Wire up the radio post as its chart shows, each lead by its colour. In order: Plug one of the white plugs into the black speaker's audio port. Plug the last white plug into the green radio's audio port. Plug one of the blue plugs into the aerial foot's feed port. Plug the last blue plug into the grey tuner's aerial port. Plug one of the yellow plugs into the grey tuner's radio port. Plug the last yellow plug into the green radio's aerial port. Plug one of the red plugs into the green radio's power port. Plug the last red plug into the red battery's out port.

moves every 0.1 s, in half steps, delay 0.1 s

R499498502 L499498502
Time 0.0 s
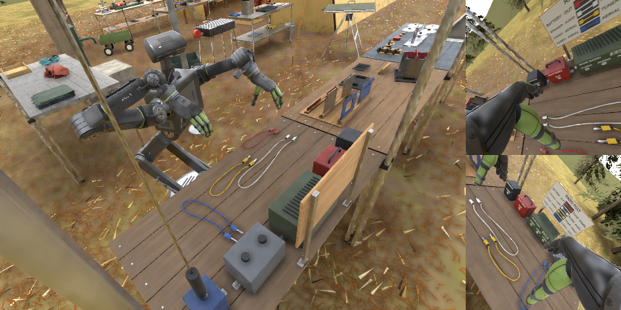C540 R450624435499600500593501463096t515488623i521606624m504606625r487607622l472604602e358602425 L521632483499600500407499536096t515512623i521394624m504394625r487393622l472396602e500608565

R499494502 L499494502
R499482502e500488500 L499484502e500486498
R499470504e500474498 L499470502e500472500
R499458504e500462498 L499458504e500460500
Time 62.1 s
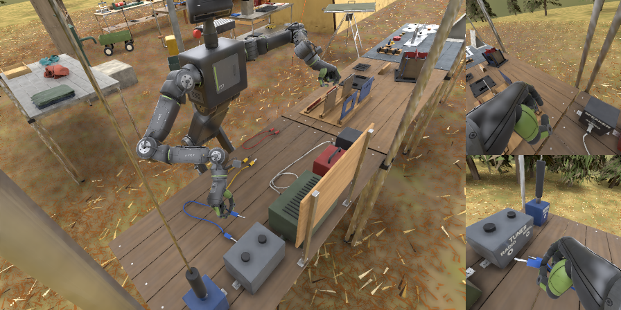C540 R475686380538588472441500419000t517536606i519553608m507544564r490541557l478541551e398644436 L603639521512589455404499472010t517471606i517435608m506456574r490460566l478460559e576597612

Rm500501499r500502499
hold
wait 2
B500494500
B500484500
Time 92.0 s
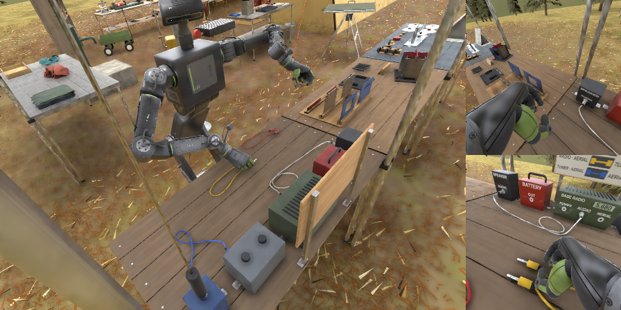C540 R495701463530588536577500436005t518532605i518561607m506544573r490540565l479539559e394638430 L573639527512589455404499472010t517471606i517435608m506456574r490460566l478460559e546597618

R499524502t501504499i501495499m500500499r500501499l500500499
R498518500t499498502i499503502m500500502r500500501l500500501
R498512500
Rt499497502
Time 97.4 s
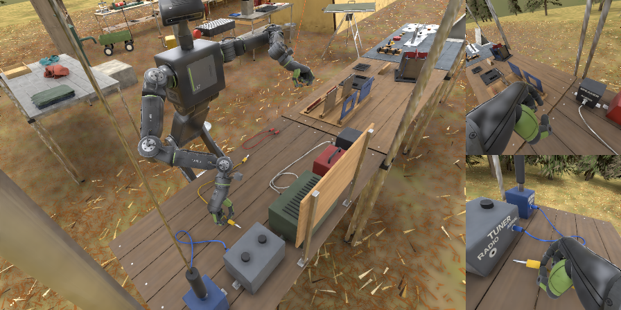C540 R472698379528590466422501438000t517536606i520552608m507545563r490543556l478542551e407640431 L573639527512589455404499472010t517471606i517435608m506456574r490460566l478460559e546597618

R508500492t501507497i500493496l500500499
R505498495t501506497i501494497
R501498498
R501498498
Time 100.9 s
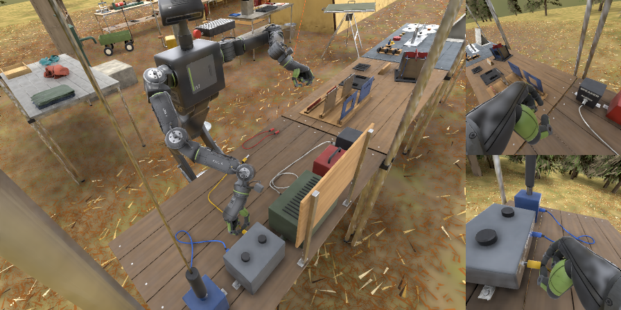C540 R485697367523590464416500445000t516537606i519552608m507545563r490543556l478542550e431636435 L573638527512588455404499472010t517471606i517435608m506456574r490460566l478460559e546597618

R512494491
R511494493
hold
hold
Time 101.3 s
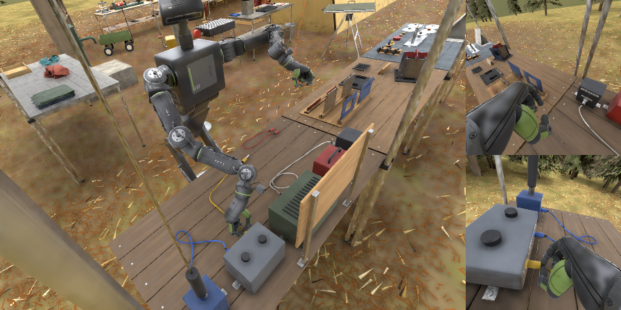C540 R486697366523590464416500445000t516537606i520553608m507545563r490543556l478542550e433635436 L573638527512588455404499472010t517471606i517435608m506456574r490460566l478460559e546597618

hold
R513492493
R516490490
hold
hold
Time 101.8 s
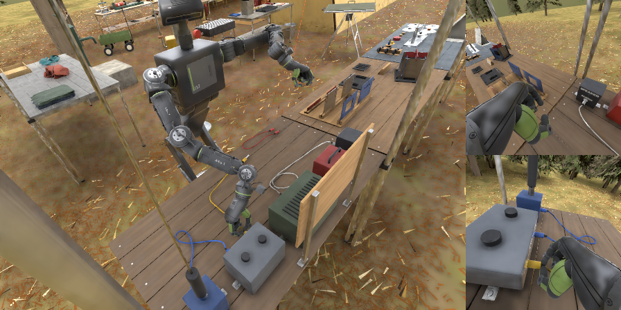C540 R486697366522591464416499446000t516537606i519553608m507545563r490543556l478542550e434635436 L573638528512588455404499472010t517471606i517435608m506456574r490460566l478460559e546597618

R509494496
R502496500
R498498500
R495498503
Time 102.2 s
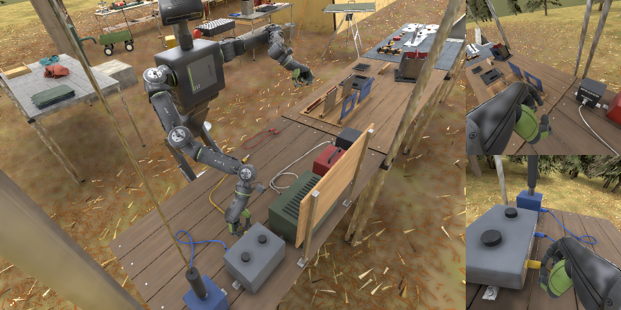C540 R486697366523590464416500445000t516537607i520553608m507545563r490543556l478542550e432636435 L573639527512588455404499472010t517471606i517435608m506456574r490460566l478460559e546597618

hold
R497498503
Rt502509495i501491495
Rt502506497i500494497
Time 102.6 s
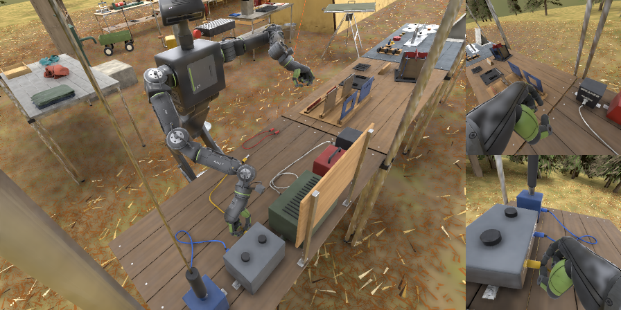C540 R486697367524590464417500445000t516537607i520552608m507545563r490543556l478542550e431636435 L573639527512589455404499472010t517471606i517435608m506456574r490460566l478460559e546597618

Ri500494497
Rt502503498i500498498m500500502r500499502l500499501
Rt501497500i499506499m500499507r500499503l501499503
Rt501494501i499511500r500498508l501498507
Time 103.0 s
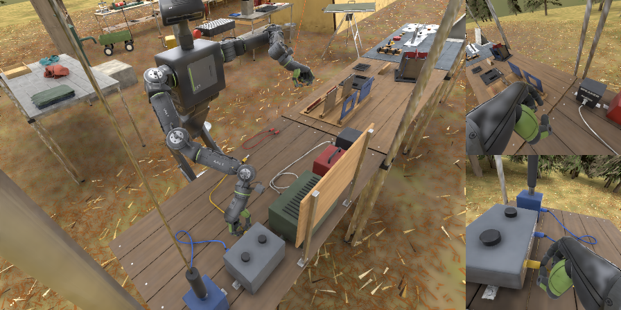C540 R486697367524590464417500445000t517535607i519554608m507544566r490542557l478541552e431636435 L573639527512589455404499472010t517471606i517435608m506456574r490460566l478460559e546597618

Rt500493501i498511500m499499508r500499505l501499505
Rt500496499i499507500
Ri500502500r500500502l500500502
Rt500500499m500501502
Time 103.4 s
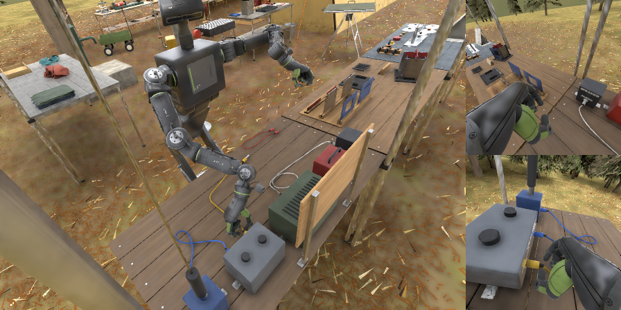C540 R485697367524590464417500445010t517529606i518565608m506543573r490541563l479540557e431636435 L573639527512589455404499472010t517471606i517435608m506456574r490460566l478460559e546597619

Rr500500502l500500502
Rr500500502
R497494503
R491486506r500499501l501499501
R484474512
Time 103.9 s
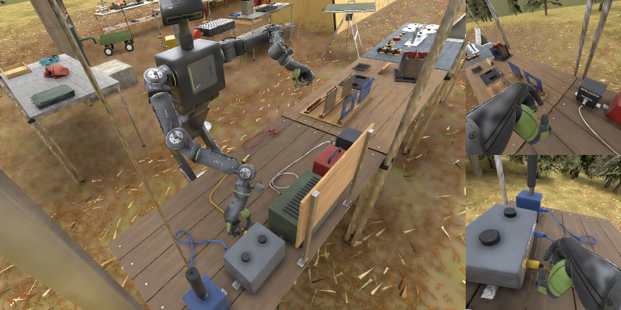C540 R485696367524590464417500445010t517529606i518565608m506544574r490541566l479539559e429636434 L573639527512589455404499472010t517471606i517435608m506456574r490460566l478460559e546597618

R476456529500496500500
R470444545500490500500e429488470
R475452566500476500500
R487468588500460500500
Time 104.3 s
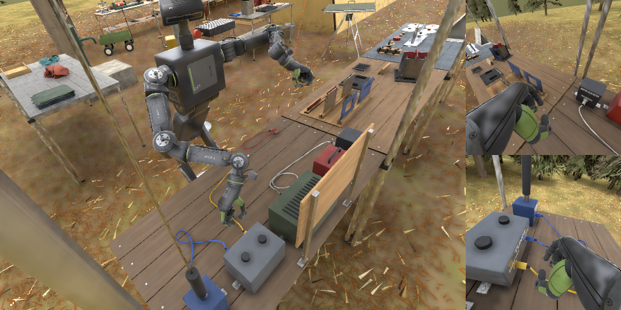C540 R480686377527590466422499437010t517529606i518565608m506544574r490540566l479539560e414634429 L573639527512589455404499472010t517471606i517435608m506456574r490460566l478460559e546597618

R495488598500450500500
R502498600500446500500
R505502602500444498500e444496497
R505502602501444498500e448490496
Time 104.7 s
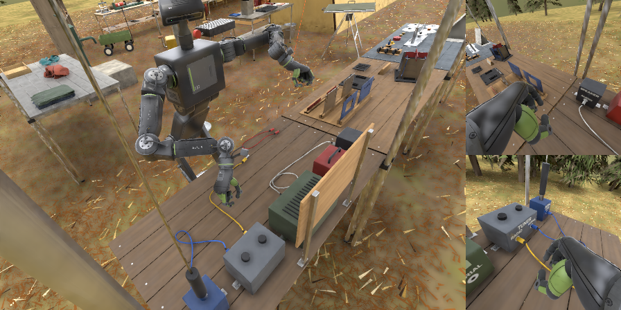C540 R481685396537590476448499415010t517529606i518565608m506544574r490540566l479539560e402635428 L573639527512588455404499472010t517471606i517435608m506456574r490460566l478460559e546597618

R504500600502444500500
R506502599500444500500
R506502598500446498500
R504500598501446498500
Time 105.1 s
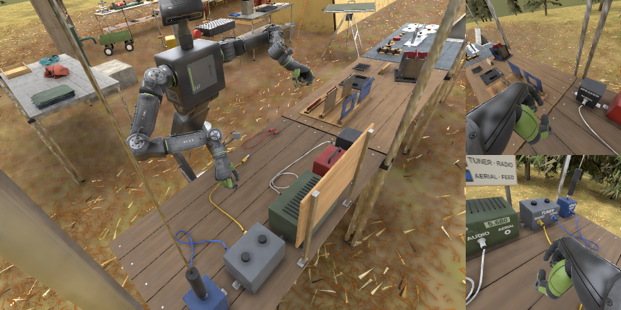C540 R483685419544590494487499401010t517529606i518565608m506544574r490540566l479539560e392634428 L573639527512589455404499472010t517471606i517435608m506456574r490460566l478460559e546597618

R506500599501444498500e477492499
R506500598501444498500e485490499
R506500598502444500500e490494500
R506502598500446500500e496498499
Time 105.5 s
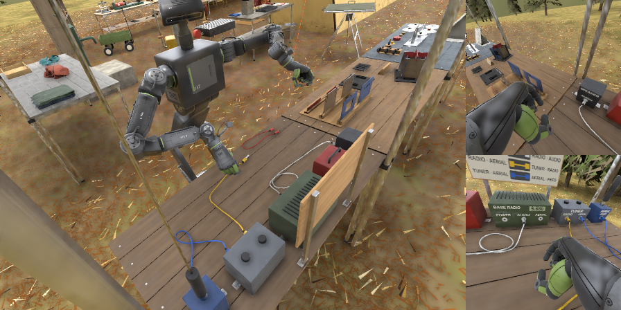C540 R485686444543589516534500406010t517529606i518565608m506544574r490540566l479539560e387633428 L573638527512589455404499472010t517471606i517435608m506456574r490460566l478460559e546597618

R506506599501446498500
R507510595501446498500
R505528577502446500500
R503542555502448500500
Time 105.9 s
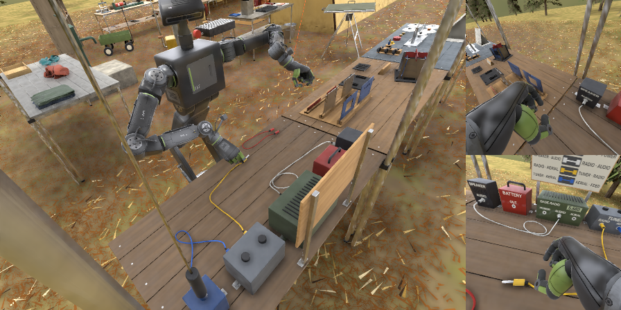C540 R487689465533589532569500428010t517529606i518565608m506544574r490540566l479539560e388634429 L573639527512589455404499472010t517471606i517435608m506456574r490460566l478460559e546597618

R500540527501460498500
R500528506501476498500
R498514499500488500500
hold
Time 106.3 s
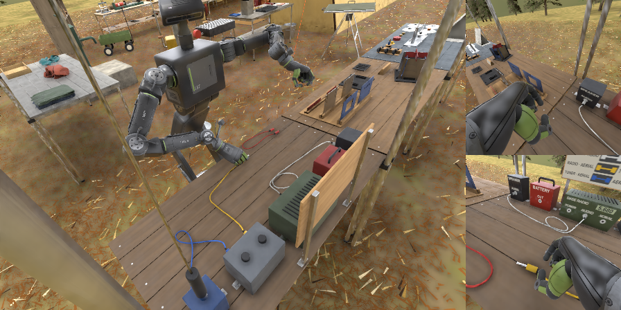C540 R487696469526588539583500444010t517529606i518565608m506544574r490540566l479539560e388633428 L573639527512589455404499472010t517471606i517435608m506456574r490460566l478460559e546597618

hold
R499512504500500500500t500502500e506504500
R500524508500496500500t500503499i500497498m500500499r500500499l500500499e509508502
R502528508t500502500i500497500m500499500r499500500l500501500e509512504
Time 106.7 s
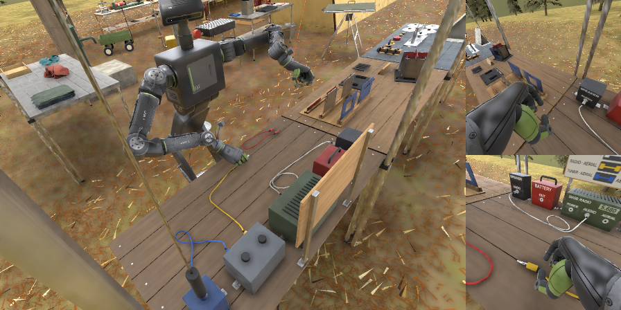C540 R487699470525588539584500446008t517531606i518564608m506544574r490540566l479539560e389634428 L573639527512589455404499472010t517471606i517435608m506456574r490460566l478460559e546597618

R501528506502496500500t500503499i500496499m500500499r500500499l500501499
R499528504t501507497i501493497m500500497r500500497l500500498
R499524502t500501500i500498500m500501500r501500500l500499500
R498518500t500498502i500502502m500500502r500500501l500500501
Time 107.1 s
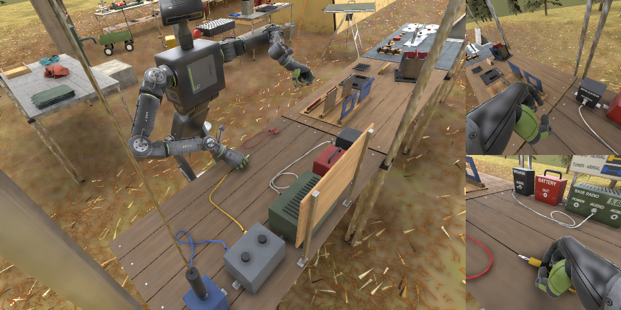C540 R487705471524588541585501447000t518536604i519559606m506543572r490540564l479539558e390636429 L573639527512589455404499472010t517471606i517435608m506456574r490460566l478460559e546597618

R498512500i499504502m500500502
Rm500500501
Rr500500501
Rt500498500
hold
Rt500504501i501496501
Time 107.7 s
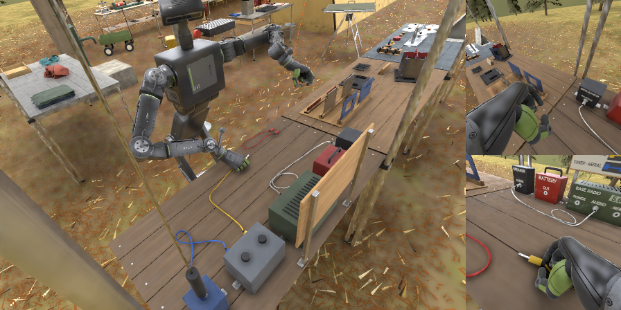C540 R487707471525588541585501447006t518532606i518561607m506544574r490540566l479539559e391638430 L573639527512589455404499472010t517471606i517435608m506456574r490460566l478460559e546597618

hold
Ri500495500
Rt499502500i500495500
Ri500495500
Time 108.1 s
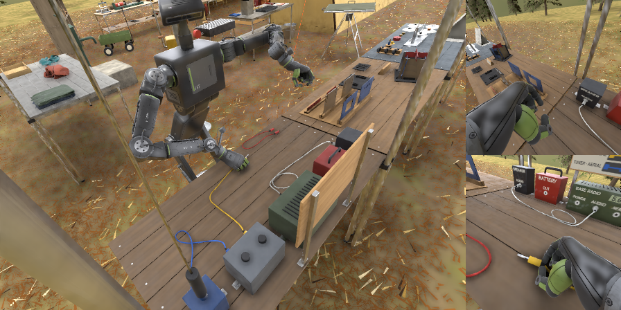C540 R487706471525588541585500447000t518536607i518557608m506544574r490540566l479539559e391638430 L573639527512589455404499472010t517471606i517435608m506456574r490460566l478460559e546597618

Rt499498499i500499499
Rt500504497i501495497m500500499r500500498l500500499
Rt501509495i502491495m500500497r500500497l500500497
Rt501512494i502489494r500500497l501500497
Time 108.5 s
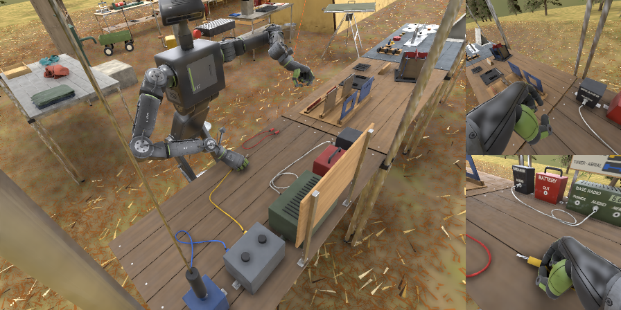C540 R487707471525588541585501447000t518536606i519555607m506543573r490540565l478539559e391638430 L573639527512589455404499472010t517471606i517435608m506456574r490460566l478460559e546597618

R498492500t501509496i502491496m500500497r500500497
R498482500t500505498i500495498m500500497r500500497l501501498
R498462500m500500497r500500497l501501498
R498444499m500500497r500500497l500500498
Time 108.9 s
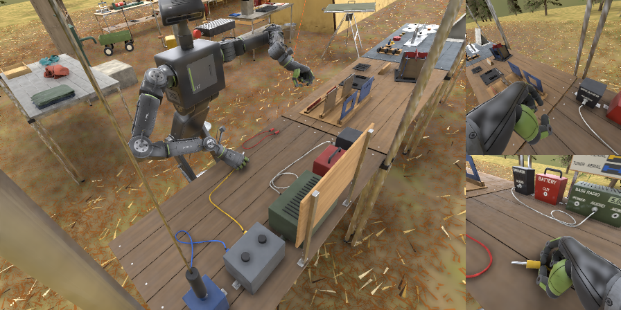C540 R487704471524588541585501447000t517537606i522553608m506544569r490540561l479540555e390638430 L573639527512589455404499472010t517471606i517435608m506456574r490460566l478460559e546597618

R498428500m500500497r500500497l500500498
R498424500m500500497l500500498e500460482
R498440500e502466485
R498462500m500501497r499501498l500501498e502480493
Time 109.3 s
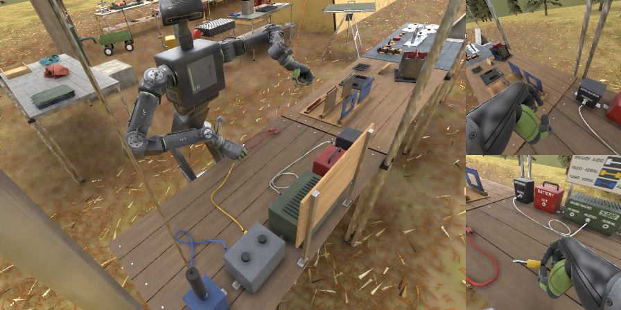C540 R487688470525588540585500447000t517536606i520553608m506544565r491540558l479540553e389629426 L573639527512589455404499472010t517471606i517435608m506456574r490460566l478460559e546597618

R499482502e501492498
Re504496499
Rr500502499l500501499
hold
